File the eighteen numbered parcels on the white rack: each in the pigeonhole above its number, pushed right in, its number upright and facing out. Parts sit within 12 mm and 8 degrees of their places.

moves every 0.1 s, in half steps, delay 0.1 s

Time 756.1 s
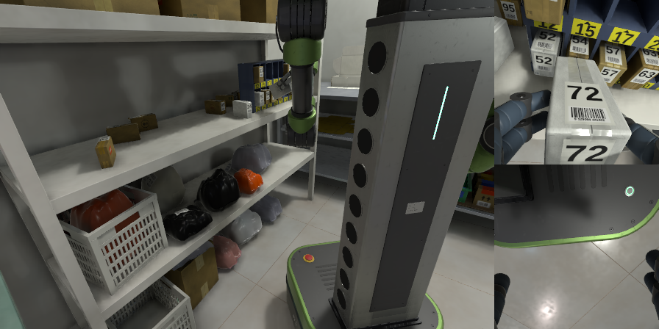C524 R650670440500600500488500599126t500425646i512574647m488574647e662558394 L546543566446565554562488577044t500531645i512470646m488469646e549573468

B501490513
B502478529
B503466544
B505455557
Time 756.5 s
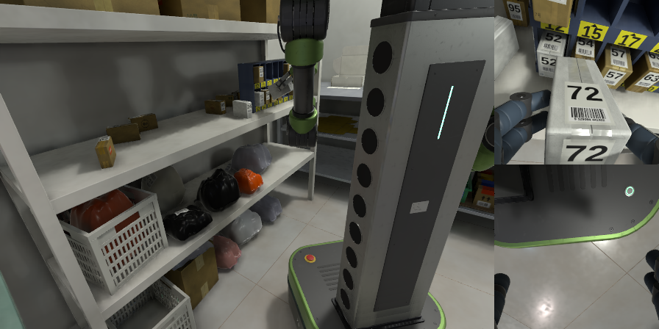C524 R653670443500600500484500599126t500425646i512574647m488574647e667558397 L544543565445565552559487579044t500531645i512470646m488469646e551573467

L506498501 B506448566
B507443573
B508441577
B508440577
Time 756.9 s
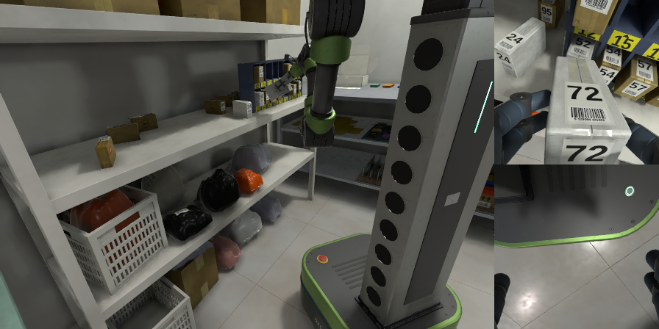C524 R669670458500600500467500594126t500425646i512574647m488574647e690558416 L540543558436565541544488589044t500531645i512470646m488469646e564573463

B508443574
B507449567
B506457558
B503466545
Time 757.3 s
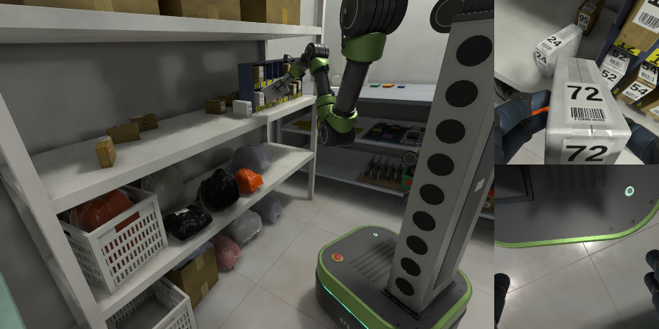C524 R682671477500600500450500586126t500425646i512574647m488574647e713558442 L537543551430565528527488596044t500531645i512470646m488469646e579573462

B502477530
B501489514
hold
hold
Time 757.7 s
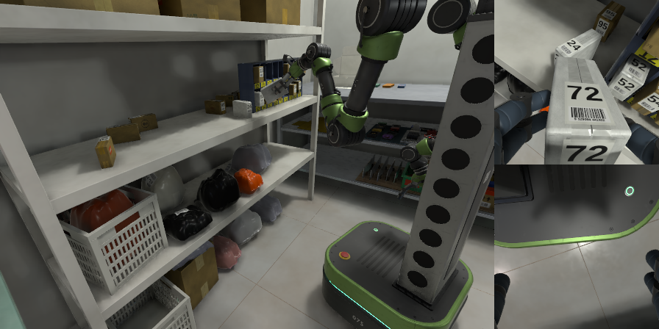C524 R688671490500600500440500580126t500425646i512574647m488574647e721558456 L535543547427565520515488598044t500531645i512470646m488469646e586574462

hold
hold
hold
hold
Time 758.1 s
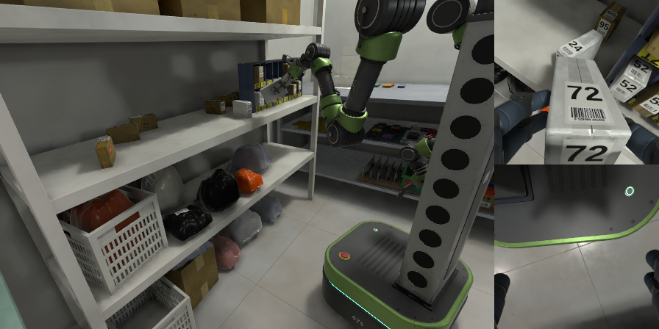C524 R688670489500600500440500580126t500425646i512574647m488574647e720558455 L534543546427565520516488598044t500531645i512470646m488469646e586573462

hold
hold
L489498488
L475498477500498500500
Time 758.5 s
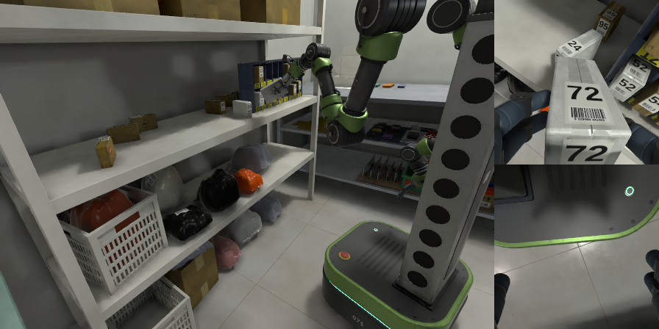C524 R688670490500600500440500580126t500425646i512574647m488574647e721558456 L534543547427565520516488598044t500531645i512470646m488469646e586573463

L452500457500494500500
L430502441500492500500
L407506427500490500500
L389510419500490500500
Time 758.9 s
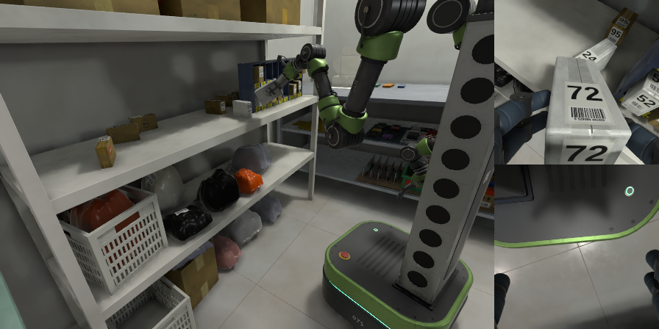C524 R688670490500600500440500580126t500425646i512574647m488574647e721558456 L526544540426565518513488598044t500531645i512470646m488469646e584574460

L377518419500490500500
L371524422500492500500
L370530427498492501500
L374534432498492501500
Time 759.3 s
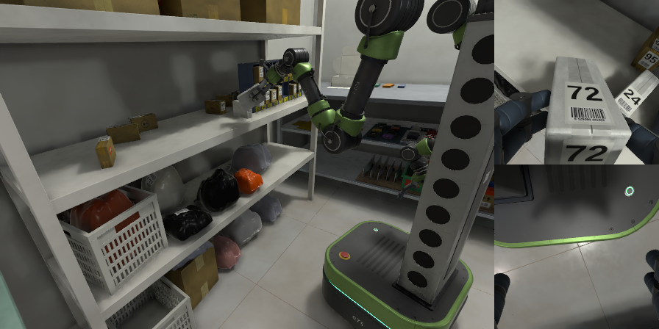C524 R688670490500600500440500580126t500425646i512574647m488574647e721558456 L505547526426566514507487599044t500531645i512470646m488469646e580575454

L389538440
L410540451497496500500
L439540466
L465538478
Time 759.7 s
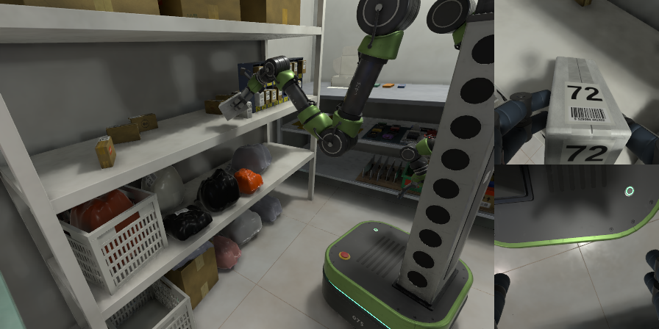C524 R688670490500600500440500580126t500425646i512574647m488574647e721558456 L487554517425566511504489599044t500531645i512470646m488469646e576575450

L494536490
L514534495
L531530499t500487497i500510499m500513497
L537530500
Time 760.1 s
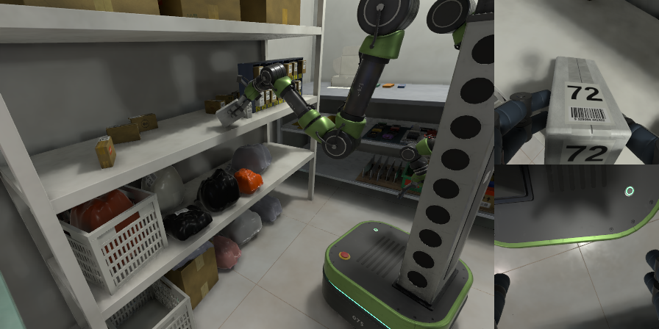C524 R688670490500600500440500580126t500425646i512574647m488574647e721558456 L485560515425566510504489599044t500531645i512470646m488469646e577576447

L534532499
L527528500
L516520500
hold
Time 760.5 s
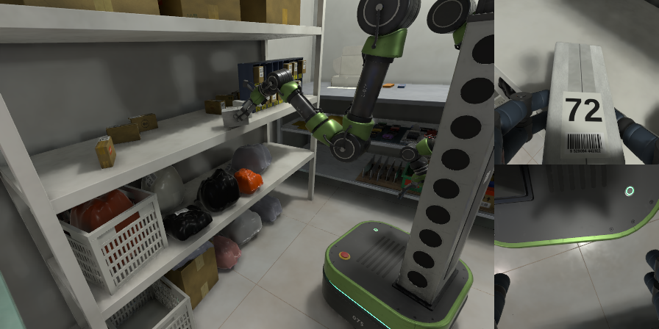C524 R688670489500600500440500580126t500425646i512574647m488574647e721558456 L491565515425565510504490599044t500531645i512470646m488470646e583577442

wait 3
L500500500t500493499i500505500m500506499
L500498500t500499500i500501500m500501500
Lt500502500i500499500m500498500
L500494500t500503500i500497500m500497500
L503484500t500503500i500496500m500496500
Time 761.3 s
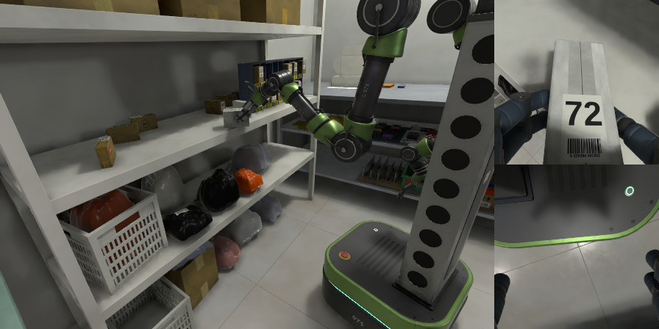C524 R688670490500600500440500580126t500425646i512574647m488574647e721558456 L491565515425566510504490599047t500533645i512469647m488468647e584578442

L507468499t500508500i500492500m500492500
L510448499t500517500i500484500m500485500
L513434499i500485500m500485500
L511434501498500501500
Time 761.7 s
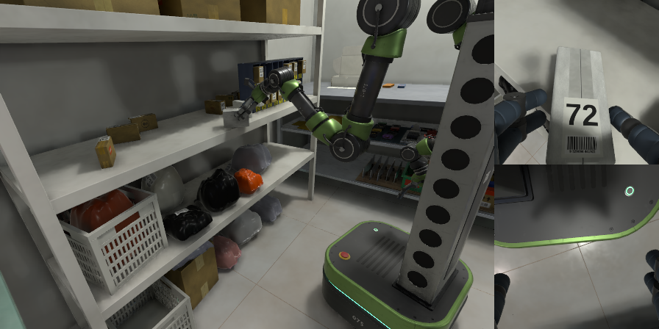C524 R688670490500600500440500580126t500425646i512574647m488574647e721558456 L492561515425566510504489599063t500541645i512461647m488461647e582577443

L514444501494502502500t500504500
L515462502484506506500
L520476504474510510500
L528490510459516517500
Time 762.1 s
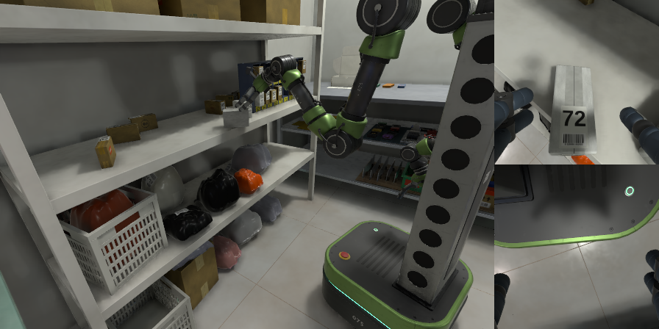C524 R688670490500600500440500580126t500425646i512574647m488574647e721558456 L494552515424565509505492600083t500551645i512451647m488451647e578576448

L536498514447522522500
L543508518437526526500
L546516516433528527500
L546524513430528526500
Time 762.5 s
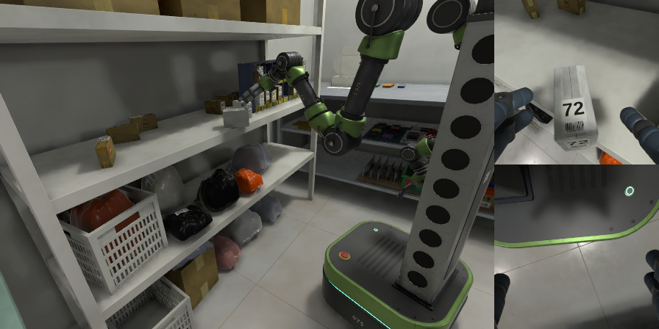C524 R688670490500600500440500580126t500425646i512574647m488574647e721558456 L499551517418557501516521597084t500551645i512450647m488450647e579576451

L543528507429526525500
L538532501429524525500
L533534495430524524500
L529538491430524524500
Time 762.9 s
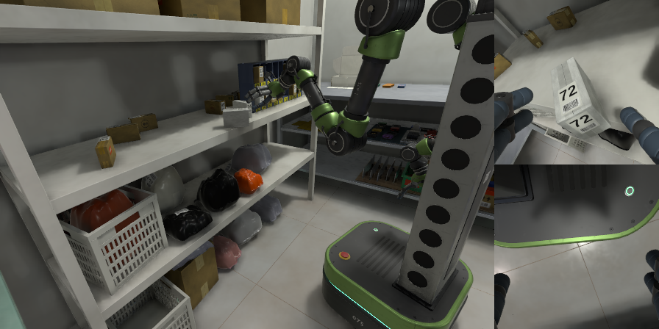C524 R688670490500600500440500580126t500425646i512574647m488574647e721558456 L505554519411544494523556580084t500551645i512450647m488450647e583576451

L525538489430524524500
L518542487428522523500
L511544488429522522500
L501542489436518521500
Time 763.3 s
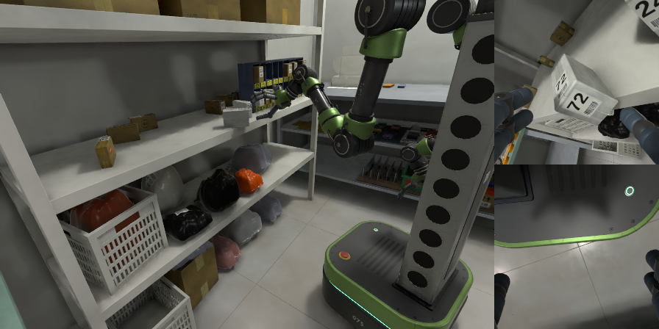C524 R688670490500600500440500580126t500425646i512574647m488574647e721558456 L510560517404528493522586547084t500551645i512450647m488450647e587577447

L496536490446516518500
L493526492459512514500
L493516495471508509500
hold
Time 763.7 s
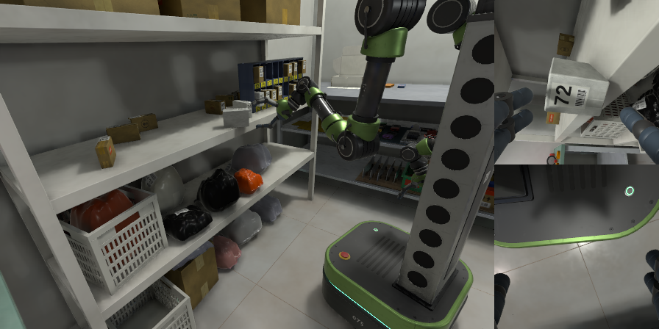C524 R688670490500600500440500580126t500425646i512574647m488574647e721558456 L510567516401513496513599508084t500551645i512450647m488450647e589578443

L499502498493502501500
hold
hold
hold
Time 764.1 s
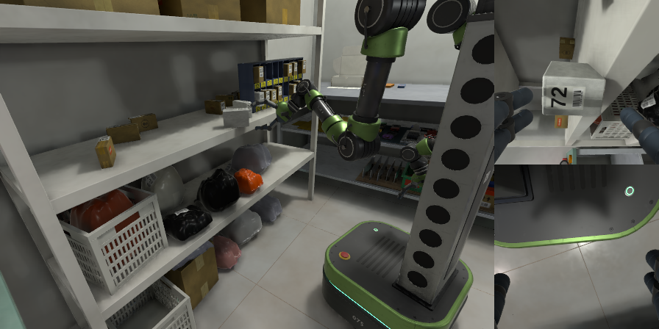C524 R688670490500600500440500580126t500425646i512574647m488574647e721558456 L509568515401511497511599500084t500551645i512450647m488450647e590578442

L489500499
L476500500500502500500
L462500499
L456500498
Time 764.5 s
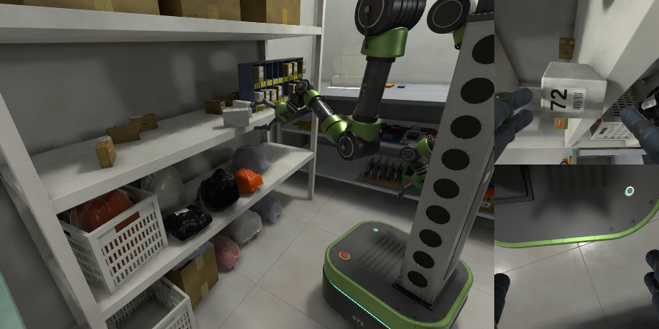C524 R688670490500600500440500580126t500425646i512574647m488574647e721558456 L508568515401511497511599500084t500551645i512450647m488450647e589578443

L459498499
L466498498
L479498500
hold
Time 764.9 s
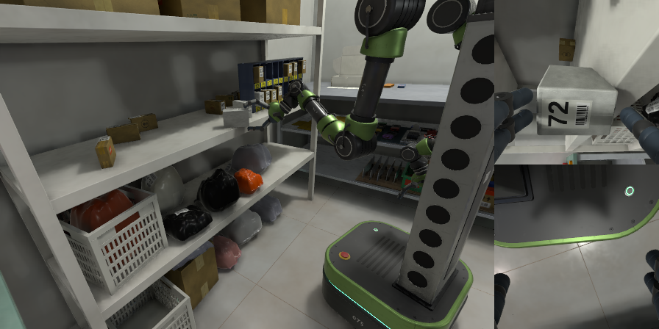C524 R688670490500600500440500580126t500425646i512574647m488574647e721558456 L500568515401511498511599500084t500551645i512450647m488450647e588578444

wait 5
L500500500
hold
hold
Lt500494500i500505500m500505500
hold
Lt500494500i500505500m500505500
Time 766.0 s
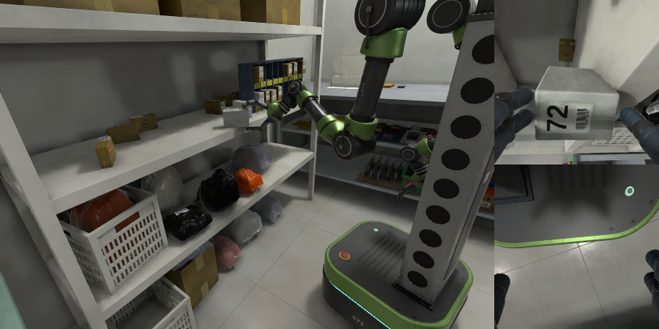C524 R688670490500600500440500580126t500425646i512574647m488574647e721558456 L500568516401511498511599500082t500550645i512451647m488451647e587578445

Lt500495500i500505500m500505500
Lt500494500i500505500m500505500
Li500505500m500505500
Lt500498500i500501500m500501500
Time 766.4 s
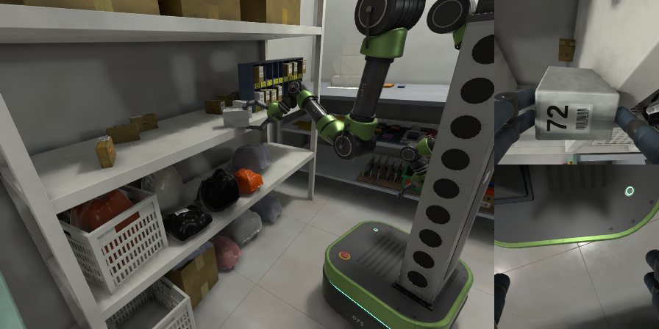C524 R688670490500600500440500580126t500425646i512574647m488574647e721558456 L500568516401511498511599500070t500543645i512456647m488456647e587578445

Lt500494500i500504500m500504500
Lt500490499i500507499m500507499
Lt500489499i500509499m500509499
Lt500489499i500510500m500510500
Lt500489499i500510500m500509500
hold
Lm500509499
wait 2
L503486500
L507472502500502500500
L521460508
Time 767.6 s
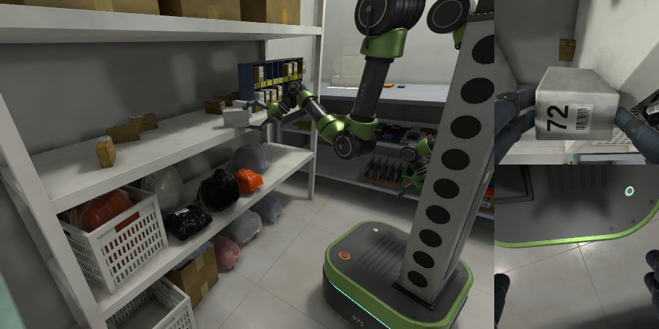C524 R688670490500600500440500580126t500425646i512574647m488574647e721558456 L500568516401511498511599500067t500542645i512457647m488457647e587578445

L539458517501504502500
L570464535501508502500
L596470549500510503500
L619480563500514503500
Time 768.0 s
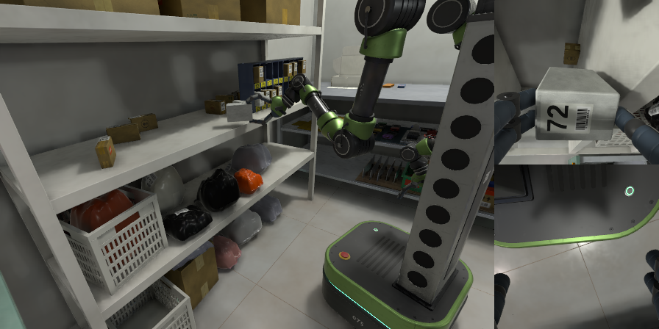C524 R688670490500600500440500580126t500425646i512574647m488574647e721558456 L505561518401511500511599500067t500542645i512458647m488458647e587577447

L626488571500516503500
L620496573501516502500
L608498575500518500500
L602500586500518500500
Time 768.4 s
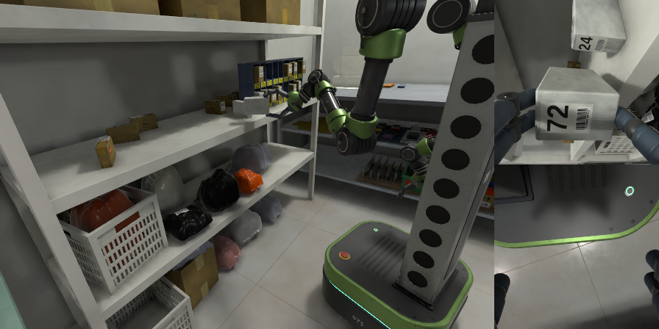C524 R688670490500600500440500580126t500425646i512574647m488574647e721558456 L525559530401509509509600499067t500542645i512458647m488458647e590577450

L600500596500522500500
L600500609500524500500
L601500616502526499500
L599498623502526499500
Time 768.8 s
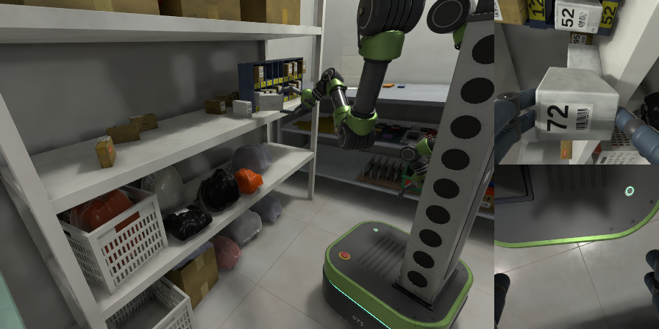C524 R688670490500600500440500580126t500425646i512574647m488574647e721558456 L543559546403509520509600498067t500542645i512458647m488458647e594575458

L599498626500526500500
L598498627499526498500
L596498626499526498500
L595498627500528497500
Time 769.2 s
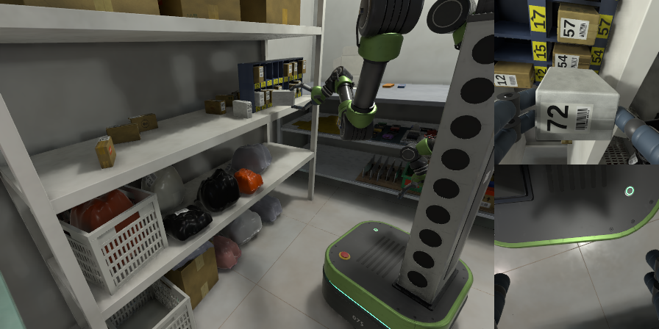C524 R688670490500600500440500580126t500425646i512574647m488574647e721558456 L560559567407510534509600497067t500542645i512458647m488458647e599570471

L592496627500528500500
L586496629500528500500
L578496626500528500500
L559498616502526499500
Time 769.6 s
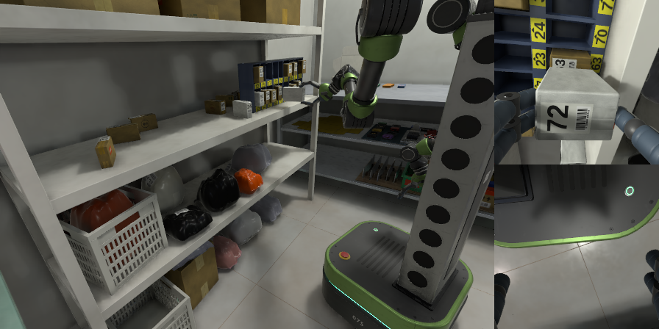C524 R688670490500600500440500580126t500425646i512574647m488574647e721558456 L576559590413510548509599495067t500542645i512458647m488458647e605563484

L540496601502524499500
L520498575500518500500
L506498553500514500500
L498498528
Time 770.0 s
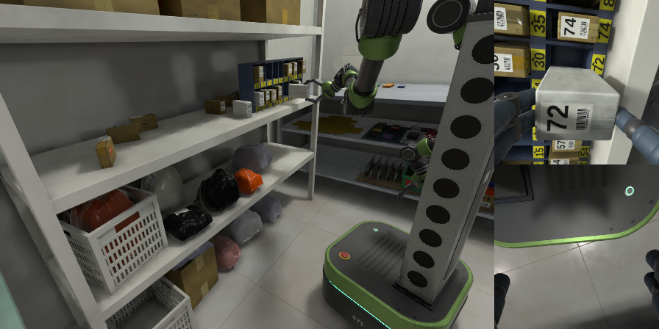C524 R688671490500600500440500580126t500425646i512574647m488574647e721558456 L584559608420510559508599494067t500542645i512458647m488458647e608554494

hold
hold
L500498497
hold
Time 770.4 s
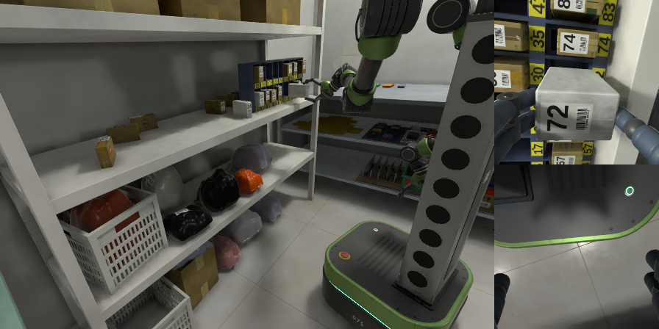C524 R688670490500600500440500580126t500425646i512574647m488574647e721558456 L584559612422510562508599494067t500542645i512458647m488458647e608552496

hold
hold
hold
L499498496
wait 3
L488496505
L476496515
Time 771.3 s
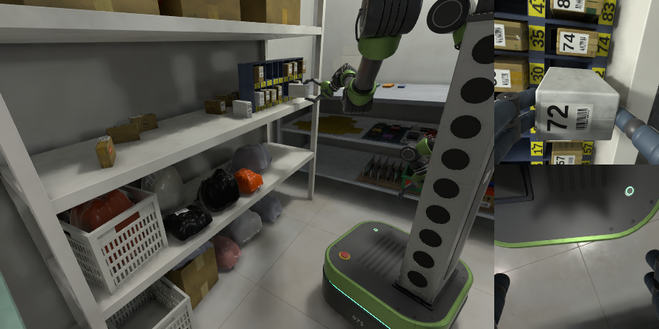C524 R688671490500600500440500580126t500425646i512574647m488574647e721558456 L584559612422510562508599494067t500542645i512458647m488458647e607553496

L464496526503502500500
L460498530
L457496532
L457498532
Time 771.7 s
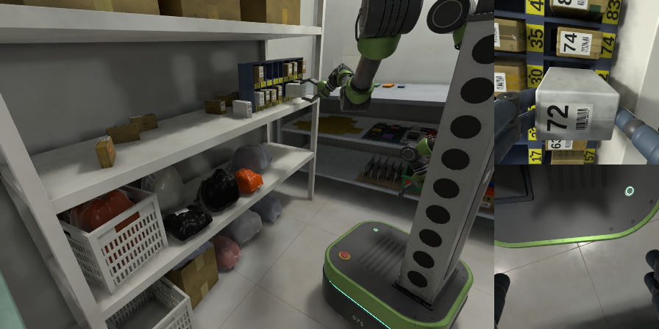C524 R688671490500600500440500580126t500425646i512574647m488574647e721558456 L580559616422510562508600494067t500542645i512458647m488458647e606551498

L454498532
L452500534
L451500535
L451500538
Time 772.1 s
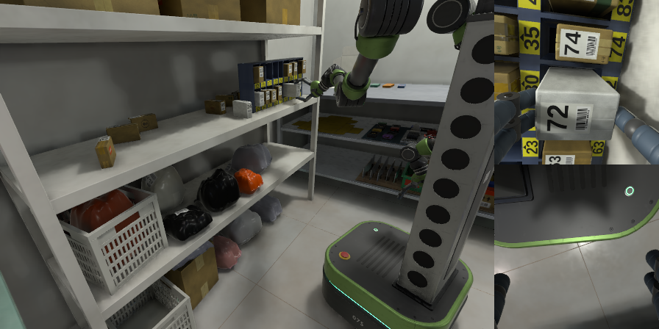C524 R688671490500600500440500580126t500425646i512574647m488574647e721558456 L573558621422509562508600495067t500542645i512458647m488458647e602547503

L457500532
L464498526
L478498514
hold
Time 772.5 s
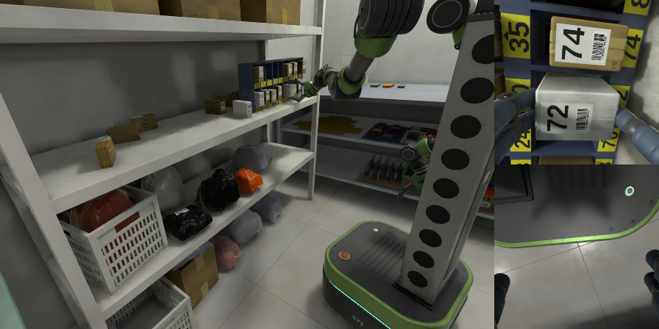C524 R688671490500600500440500580126t500425646i512574647m488574647e721558456 L565559628422510562508600495067t500542645i512458647m488458647e599541508

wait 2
Lt500491499i500507499m500507499
L499498498t500497500i500502500m500502500
Lt500501500i500499500m500499500
Lt500502500i500498500m500498500
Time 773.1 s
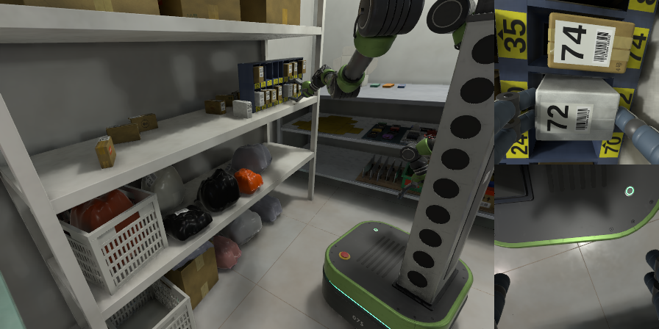C524 R688671490500600500440500580126t500425646i512574647m488574647e721558456 L563559629422510562508600495068t500543645i512457647m488457647e599540509

Lt500503500i500497500m500496500
Lt500504500i500495500m500495500
Lt500505500i500497500m500497500
Li500498500
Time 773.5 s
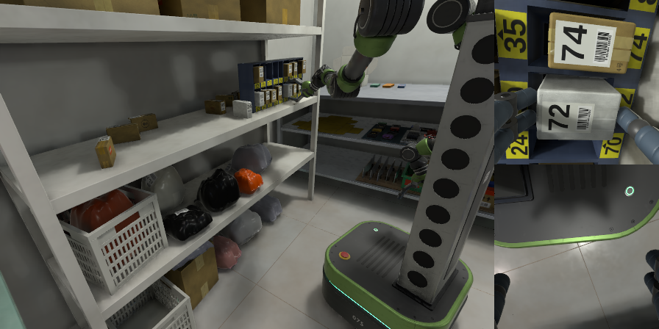C524 R688671490500600500440500580126t500425646i512574647m488574647e721558456 L563559629422510562508600495076t500547645i512454647m488453647e598540509

L502498496t500502500
L509498489
L520498483
L532498472
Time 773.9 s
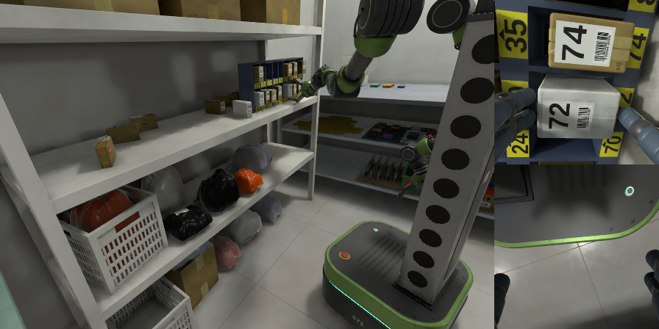C524 R688671490500600500440500580126t500425646i512574647m488574647e721558456 L564559628422510562508600495079t500549645i512453647m488453647e599540509

L539498466
L536500466
L530498474
L515498484500500500500
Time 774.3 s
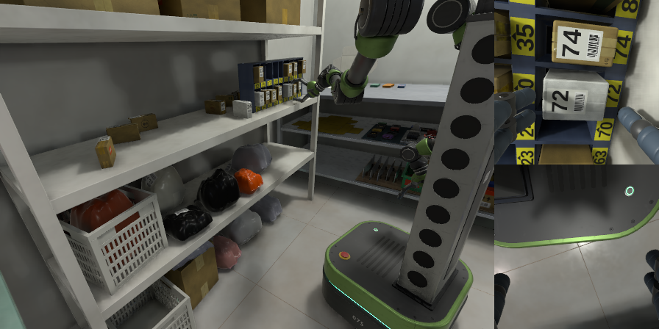C524 R688671490500600500440500580126t500425646i512574647m488574647e721558456 L570559623423510563508600495079t500549645i512453647m488453647e601545505

hold
L502498496
hold
hold
L498496489500498494500t500491500i500508500m500508500
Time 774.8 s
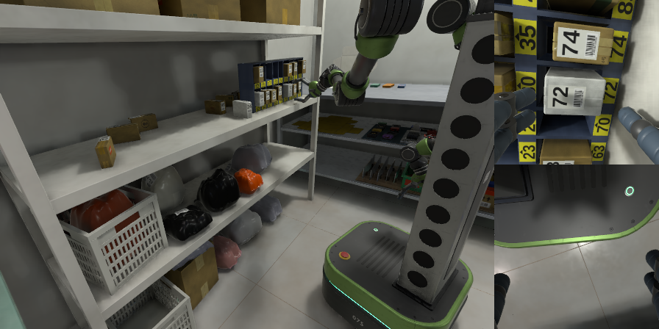C524 R688671490500600500440500580126t500425646i512574647m488574647e721558456 L571559622423510563508600494079t500549645i512453647m488453647e602546503

L495494476501498489500t500487500i500512500m500512500
L490488455502498477500t500487500m500512500
L484482437502496466500t500493500m500507500
L479478415503496455500t500496500
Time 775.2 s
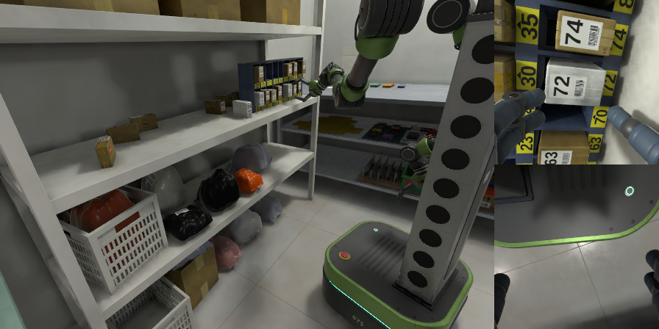C524 R688671490500600500440500580126t500425646i512574647m488574647e721558456 L571558618423516562516599495057t500537645i512463647m488463647e601549501

L475476402504496446500t500497500i500503500m500503500
L473476396504496444500m500502500
L472476397502496445500t500494499i500506499m500505499
L476478409502498453500t500499500i500501500m500501500
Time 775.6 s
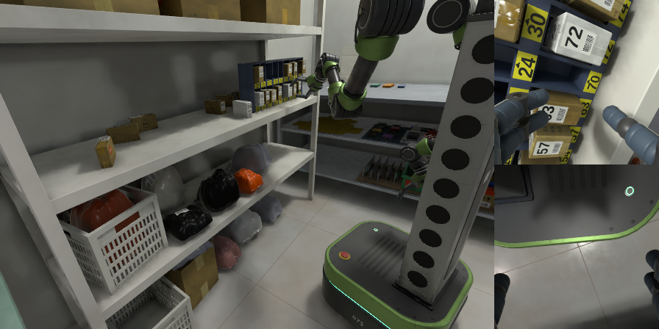C524 R688670490500600500440500580126t500425646i512574647m488574647e721558456 L567555602430537561545589497051t500534645i512466647m488466647e596557493

L480480422503498460500t500495499i500504499m500504499
L487486442502498472500t500501500i500501500m500501500
L489490460501498480500t500497500i500503500m500503500
L494494478501500489500t500502501i500500501m500500501
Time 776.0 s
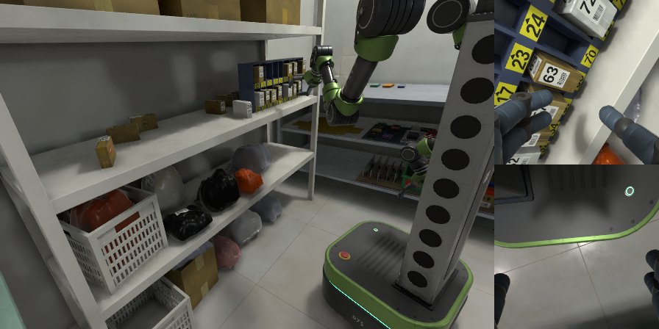C524 R688670490500600500440500580126t500425646i512574647m488574647e721558456 L564553590439551561563577499045t500531645i512469646m488469646e591561487

Lt500501501
L499498496i500499500
hold
hold
B500502501
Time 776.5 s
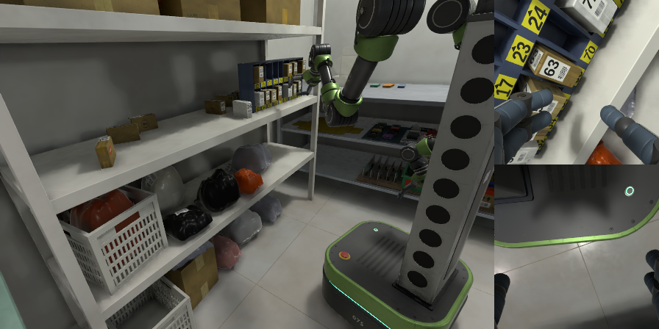C524 R688670490500600500440500580126t500425646i512574647m488574647e721558456 L563552588441553561566575499046t500532646i512469647m488469647e589562486

B500508504
B500516509
B500526515
B500535520
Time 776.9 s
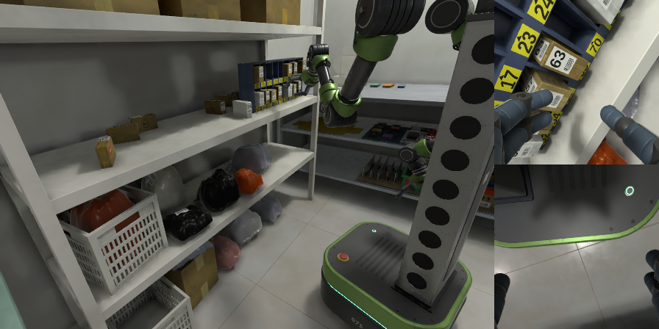C524 R686671489500600500439500579126t500425646i512574647m488574647e718558455 L560552586440553560566575499046t500532646i512469647m488469647e587562484

B499543524
B499549528
B498556532
B498562536
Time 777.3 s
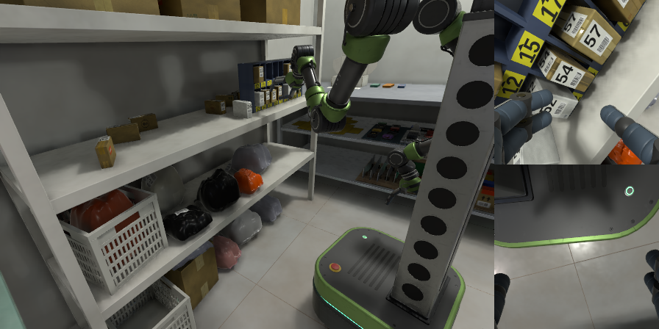C524 R667670479500600500433500574126t500425646i512574647m488574647e705558449 L534552566436553555566575505046t500532646i512469647m488469647e572562469

B498567539
B498570541
B497573542
B497574543
